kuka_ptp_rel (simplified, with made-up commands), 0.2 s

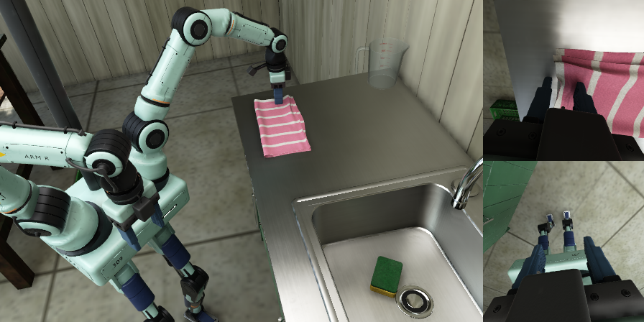R joints -31 0 0 111 -20 76 36, 275 -99 1092, 0 0 -100, 0 -100 0, 59. L joints 77 16 10 87 -10 55 -27, 123 643 929, -3 4 -100, 60 -80 -5, 35. Torso joints 329. Camera 792 -337 1733, -50 54 -68, 80 59 -12

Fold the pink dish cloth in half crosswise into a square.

L: PTP_REL {A1 1.19, A2 0.36, A3 0.30, A4 -0.85, A5 1.76, A6 0.86, A7 -1.92}
